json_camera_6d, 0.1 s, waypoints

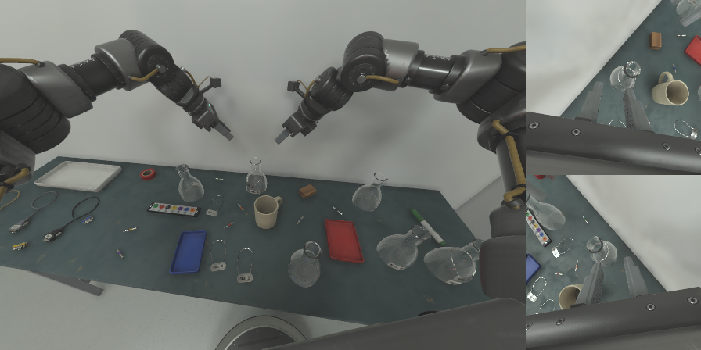R 64 -125 579, -47 36 81, 58 -57 59, 31. L -119 -142 596, 53 45 72, 35 65 -67, 31. Base. Head -9 44. Camera 1370, 0 -72 -70
{"right": {"position": [0.064, -0.125, 0.579], "rotation": [-0.667, -0.743, -0.059, 0.579, -0.566, 0.587], "gripper": 0.031}, "left": {"position": [-0.119, -0.142, 0.596], "rotation": [0.768, -0.611, -0.191, 0.353, 0.653, -0.670], "gripper": 0.031}, "base": [0.000, 0.000, 0.000], "head": [-0.158, 0.769]}

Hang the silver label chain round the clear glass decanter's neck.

{"done": true}
